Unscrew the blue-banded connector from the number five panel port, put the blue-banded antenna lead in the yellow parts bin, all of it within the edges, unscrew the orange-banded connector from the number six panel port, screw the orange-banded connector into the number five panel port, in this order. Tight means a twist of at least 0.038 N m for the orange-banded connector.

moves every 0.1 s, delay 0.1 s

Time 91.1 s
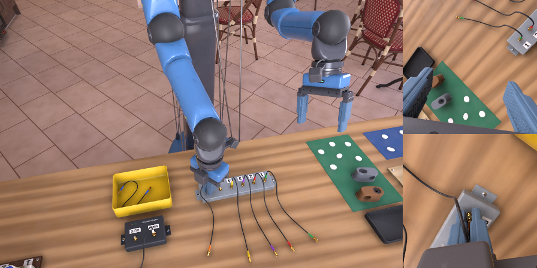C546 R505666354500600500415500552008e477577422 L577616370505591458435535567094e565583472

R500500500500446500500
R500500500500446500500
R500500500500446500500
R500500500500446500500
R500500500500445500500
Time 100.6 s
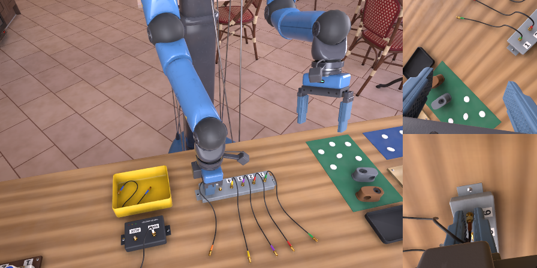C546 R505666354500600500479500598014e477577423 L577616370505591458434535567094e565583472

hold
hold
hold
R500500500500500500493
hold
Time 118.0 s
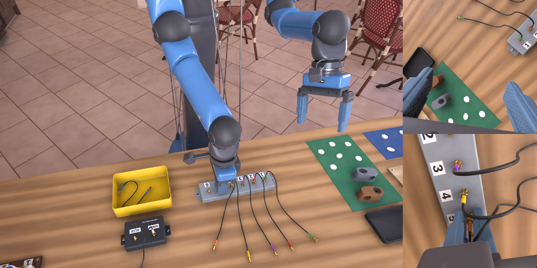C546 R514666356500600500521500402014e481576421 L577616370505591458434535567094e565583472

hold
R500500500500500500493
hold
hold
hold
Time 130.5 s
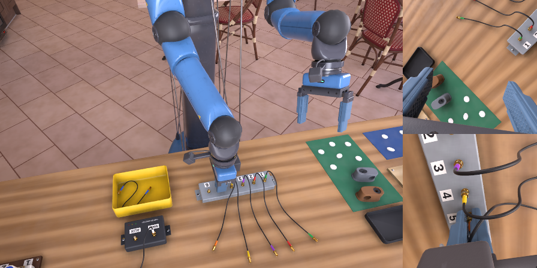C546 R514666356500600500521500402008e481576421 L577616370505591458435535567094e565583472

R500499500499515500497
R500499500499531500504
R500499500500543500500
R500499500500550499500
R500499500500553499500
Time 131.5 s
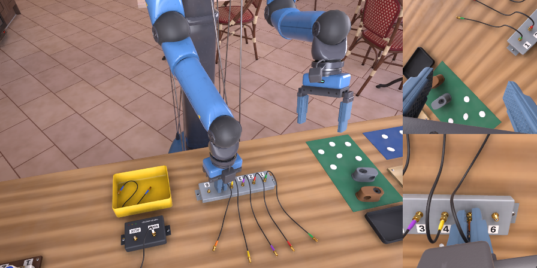C546 R514666356500600500405500469008e480576421 L577616370505591458434535567094e565583472

R500500500500555499500
R500500500500555500500
R500500500500554500500
R500500500500553500500
R500500500500549500500
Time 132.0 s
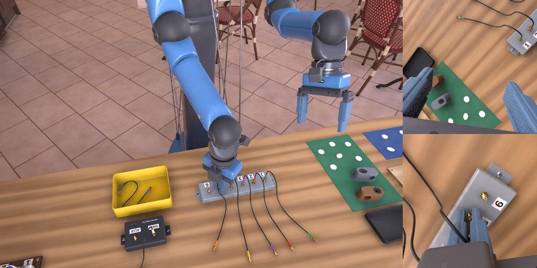C546 R514666356500600500426500567008e480576421 L577616370505591458435535567094e565583472

R500500500500543499500
R500500500500528499500
hold
hold
R500500500500500500500
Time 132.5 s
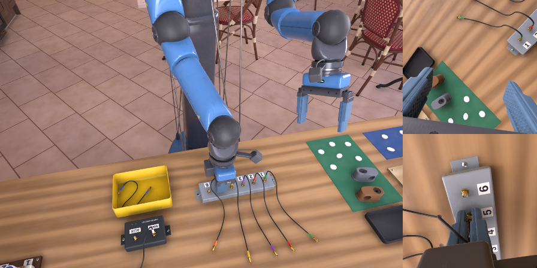C546 R514666356500600500479500598008e480576421 L577616370505591458434535567094e565583472

hold
hold
R500500500500500500510
R500500500500500500506
hold
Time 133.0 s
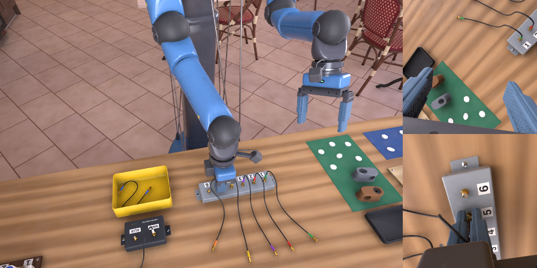C546 R514666356500600500480500598008e480576421 L577616370505591458434535567094e565583472

hold
R500499500500492500500
R500499500500476500500
R500500500500461500500
R500500500499452500500
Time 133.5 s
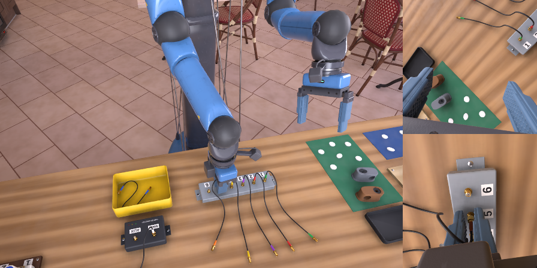C546 R514666356500600500463500593014e480576421 L577616370505591458434535567094e565583472

R500500500499447500500
R500500501500446501500
R500499500500446501500
R500499500500446500500
R500500500500446500500
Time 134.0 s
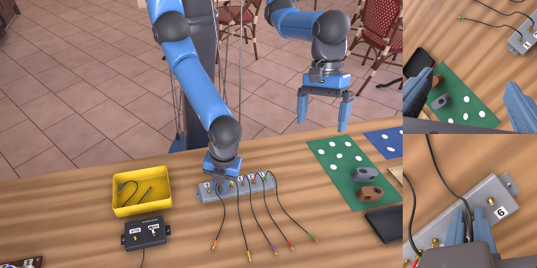C546 R514666356500600500402500520014e480576421 L577616370505591458434535567094e565583472

R500500501500446500500
R500499500500445500500
R500500500500445500500
R500500500500446501500
R500500500500446501500
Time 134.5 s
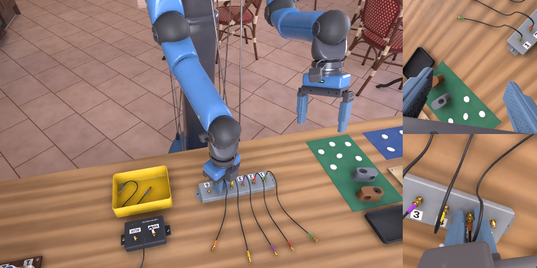C546 R514666356501600500434500425014e480576421 L577616370505591458435535567094e565583472

R500499500500449500500
R500499501500454500500
R500500501500466500500
R500500500500484500500
R500500500500496500500
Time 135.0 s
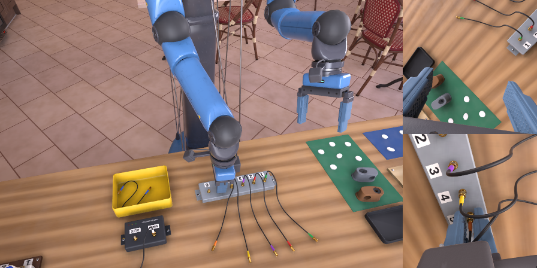C546 R514666356500600500519500402014e481576421 L577616370505591458434535567094e565583472

hold
hold
hold
hold
hold
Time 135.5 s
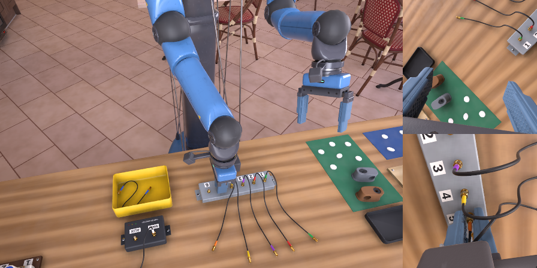C546 R514666356500600500520500402014e481576421 L577616370505591458434535567094e565583472

R499500500
hold
hold
hold
R500500501500500500493
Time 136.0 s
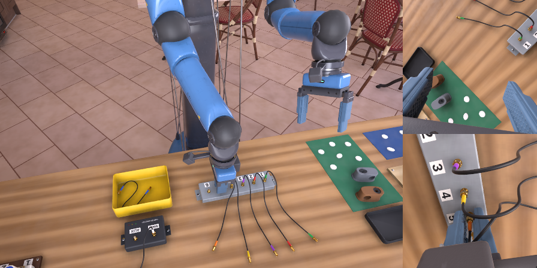C546 R514666356500600500520500402014e480576421 L577616370505591458434535567094e565583472

hold
hold
hold
hold
hold
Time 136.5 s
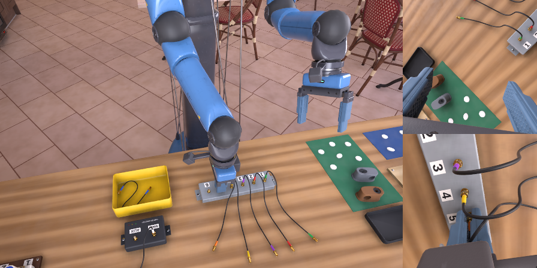C546 R514666356500600500520500402008e480576421 L577616370505591458434535567094e565583472

R500499500500500500497
R500499500500511500504
R500499500500528500500
R500500500500541500500
R500500500500549500500
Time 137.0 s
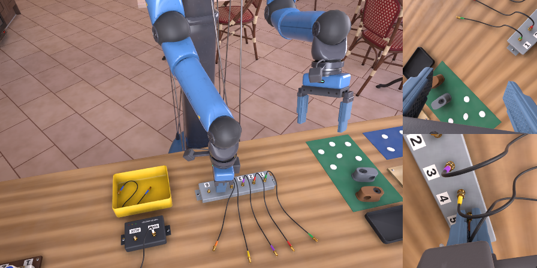C546 R514666356500600500500500400008e480576421 L577616370505591458434535567094e565583472

R500500500500553500500
R500499500500554500500
R500499500500554500500
R500499500500554500500
R500499500500554500500
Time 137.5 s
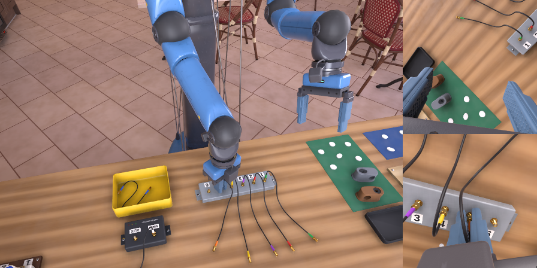C546 R514666356500600500416500446008e480576421 L577616370505591458434535567094e565583472

R500500500500554500500
R500500500500554500500
R500499500500554500500
R500499500500555500500
R500500500500555500500
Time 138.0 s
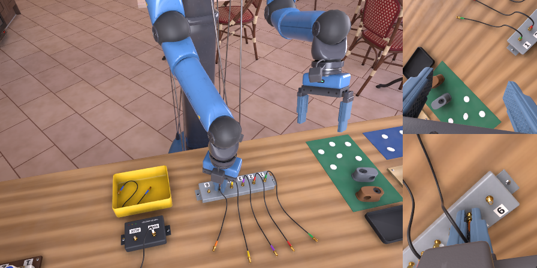C546 R514666356500600500411500546008e481576421 L577616370505591458434535567094e565583472

R500500500500550500500
R500499500500544500500
R500499500500531500500
R500499500500513500500
hold
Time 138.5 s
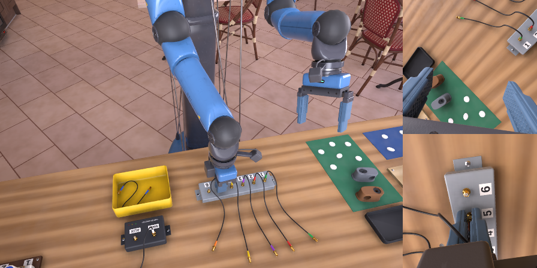C546 R514666356500600500477500597008e481576421 L577616370505591458434535567094e565583472

hold
hold
hold
hold
hold
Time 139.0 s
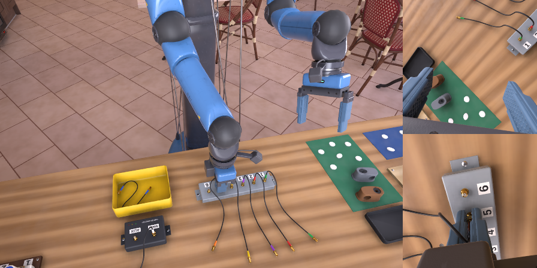C546 R514666356500600500479500598008e481576421 L577616370505591458434535567094e565583472

hold
R500499500499500500510
R500499500499500500506
hold
hold
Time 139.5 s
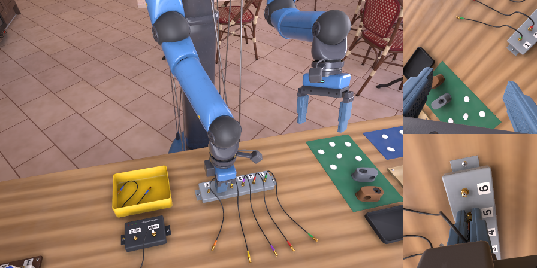C546 R514666356500600500479501598008e480576422 L577616370505591458434535567094e565583472

hold
hold
R500500500500494500500
R500499500500478500500
R500499500500462500500
